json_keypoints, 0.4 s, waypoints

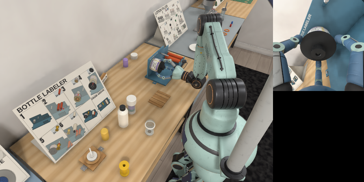R 281 -427 85, 94 -34 1, 1 1 -100, 89, tips 0 -52 147, 44 26 147, -47 27 146. Base. Camera 199 614 844, 17 -71 -69, -97 -24 1
{"arm": {"points": [168.6, -386.0, 84.5, 280.9, -427.7, 139.5, 281.8, -426.8, 30.7], "thumb": [0.0, -51.5, 146.8], "index": [44.5, 26.0, 146.7], "middle": [-46.9, 27.2, 146.5]}, "base": [0.0, 0.0, 0.000]}

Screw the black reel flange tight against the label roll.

{"arm": {"points": [168.7, -386.0, 84.4, 281.1, -427.6, 130.1, 281.8, -426.9, 39.7], "thumb": [0.0, -39.6, 145.8], "index": [21.1, 11.7, 141.6], "middle": [-21.5, 12.9, 142.4]}, "base": [0.1, 0.0, 0.000]}
